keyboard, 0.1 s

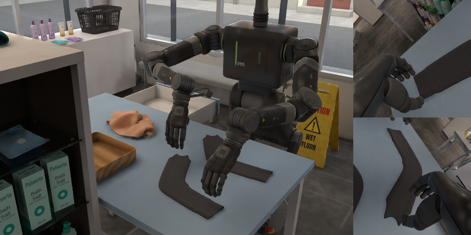R 20 678 1276, 0 100 0, -20 0 -98, 50, tips 15 14 125, 21 79 125, 4 79 125, -12 80 122, -28 82 109. L 120 678 985, 0 100 0, 70 0 71, 50, tips 15 -14 125, 21 -79 125, 4 -79 125, -12 -80 122, -28 -82 109. Base. Camera 1557, 0 41 91, 100 0 0

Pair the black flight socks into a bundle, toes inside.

R> f7 L> a1 f7 x1
